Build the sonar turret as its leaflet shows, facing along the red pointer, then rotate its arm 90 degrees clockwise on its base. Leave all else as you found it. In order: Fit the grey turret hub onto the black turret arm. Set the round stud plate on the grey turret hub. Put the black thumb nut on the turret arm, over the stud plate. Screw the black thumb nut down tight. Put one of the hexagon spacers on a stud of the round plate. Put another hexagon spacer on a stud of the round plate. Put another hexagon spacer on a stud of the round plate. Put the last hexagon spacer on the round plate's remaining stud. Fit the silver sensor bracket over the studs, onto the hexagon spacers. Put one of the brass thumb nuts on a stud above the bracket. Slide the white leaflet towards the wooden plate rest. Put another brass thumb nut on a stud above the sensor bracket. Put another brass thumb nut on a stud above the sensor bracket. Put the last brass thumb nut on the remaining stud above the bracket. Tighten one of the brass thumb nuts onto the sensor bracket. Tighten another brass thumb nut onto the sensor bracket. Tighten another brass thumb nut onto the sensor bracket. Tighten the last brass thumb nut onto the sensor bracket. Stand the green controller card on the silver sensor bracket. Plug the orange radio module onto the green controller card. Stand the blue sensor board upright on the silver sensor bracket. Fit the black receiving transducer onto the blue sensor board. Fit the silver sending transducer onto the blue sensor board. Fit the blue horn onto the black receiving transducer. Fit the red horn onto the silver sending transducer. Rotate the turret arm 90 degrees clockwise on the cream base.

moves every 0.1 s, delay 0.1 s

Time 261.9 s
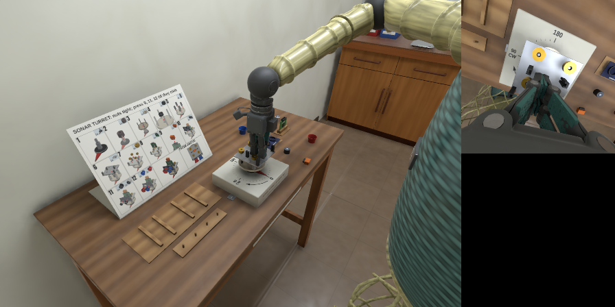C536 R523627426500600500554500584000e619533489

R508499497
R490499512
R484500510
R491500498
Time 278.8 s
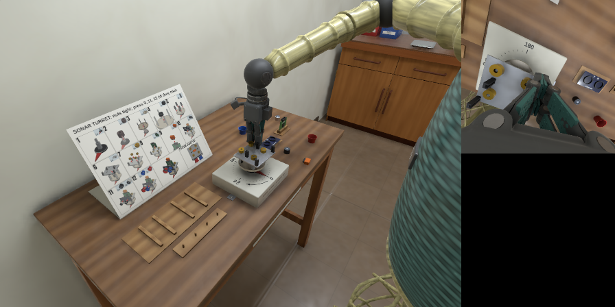C536 R523627444500600500552500586000e628532489

R490499511
R484500510
R491501498
R508500488
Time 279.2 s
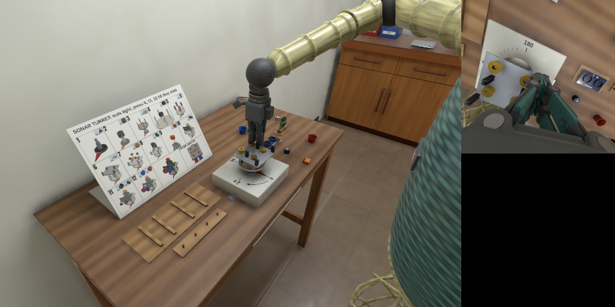C536 R520627446500600500551500586000e625531489

R521499484e515503500
R511499494e511504500
R491499512
R483500512
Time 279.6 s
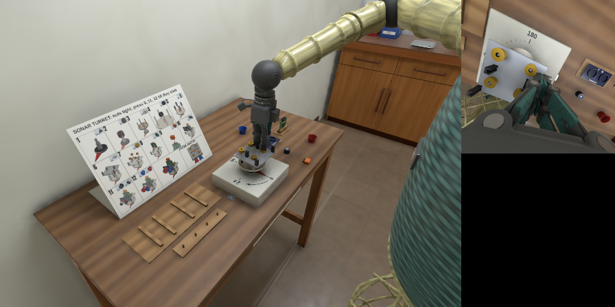C536 R525627443500600500551500586000e629532489

R490501499500500500500
R507500487
R520499484
R510498496
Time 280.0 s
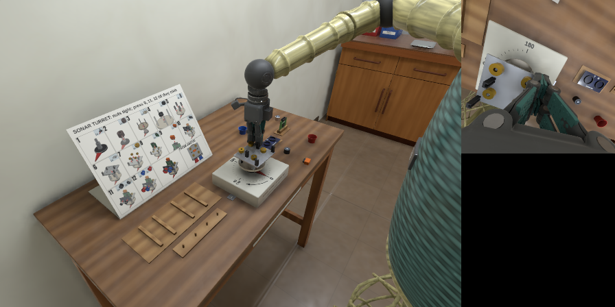C536 R522627445500600500551500586000e627532489

R490498512
R483500511
R490501498
R508500487
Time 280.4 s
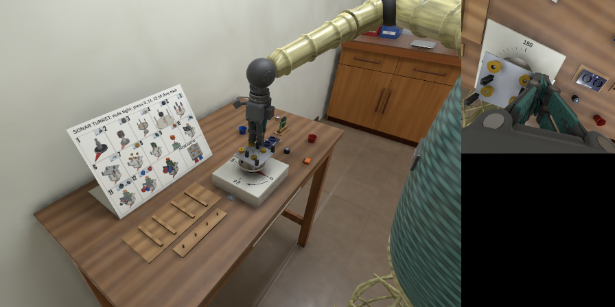C536 R520627446500600500551500586000e625531489

R521499484
R510499495
R489499513
R482500512
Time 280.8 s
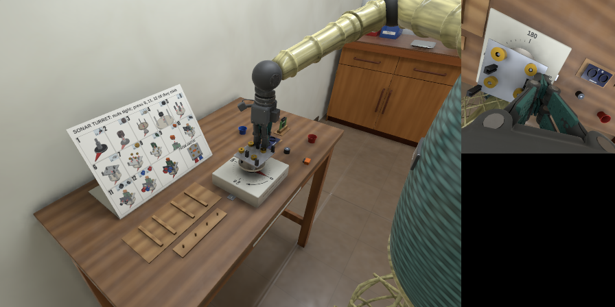C536 R524627444500600501551500586000e627531489

R489501498
R507499487
R521498484
R511498495
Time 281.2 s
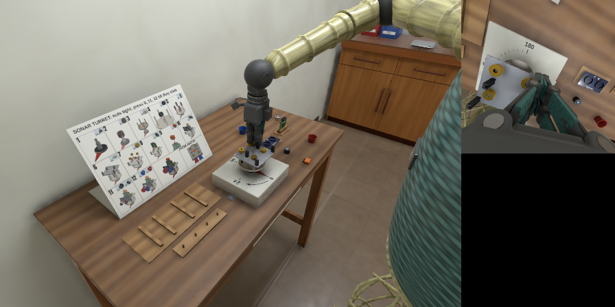C536 R521628445500600501551499586000e626530489

R491498512
R483500512
R490501498
R507500487
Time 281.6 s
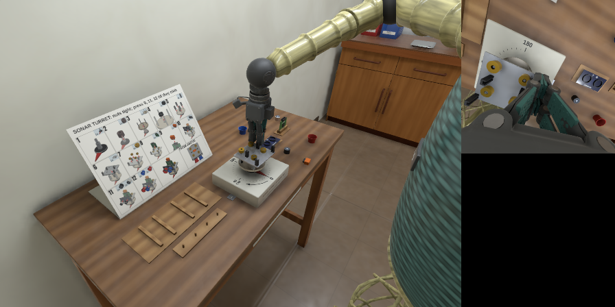C536 R521627446500600500551500586000e626530489

R521498483
R519498488
R507499500
R498500505e505509501
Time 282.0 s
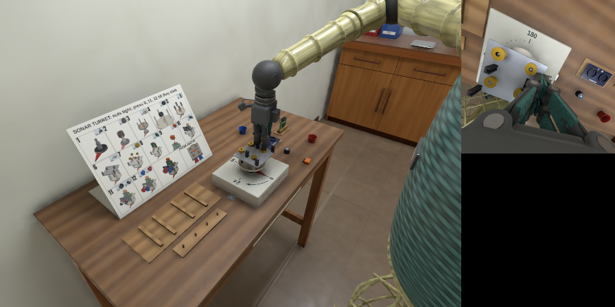C536 R526627442500600501551500586000e629530489

R496501504e502510500
R498501502
hold
hold
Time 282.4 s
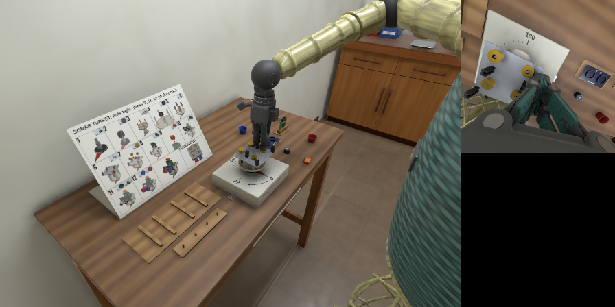C536 R525627444500600500551500586000e630532489

hold
hold
hold
R492499505500499500500
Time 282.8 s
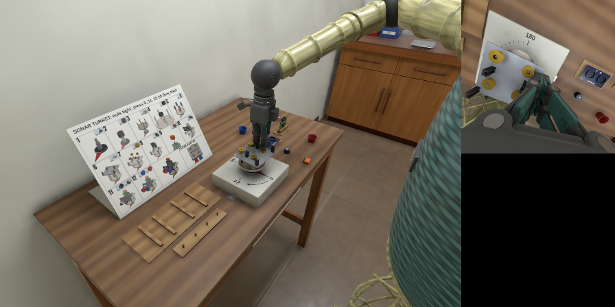C536 R525627444500600500551500586000e630532489

R485498509500498500500
R486498503
R493499494
R509499487
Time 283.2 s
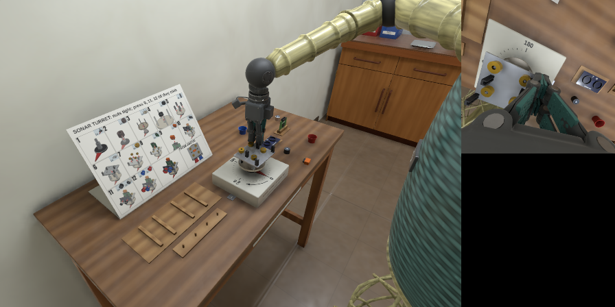C536 R520627446500600500550500587000e626531489

R519499484
R507499496
R488499510
R483500509
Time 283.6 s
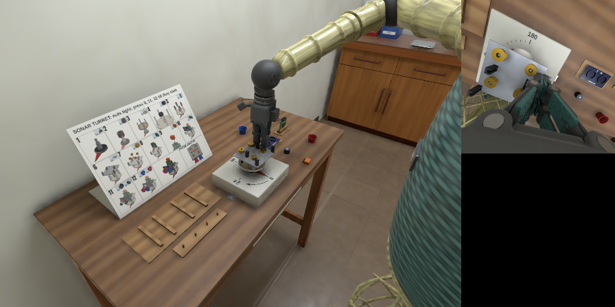C536 R524627443500600501550500587000e628531489

R492501497
R510500488
R521500484
R508500497
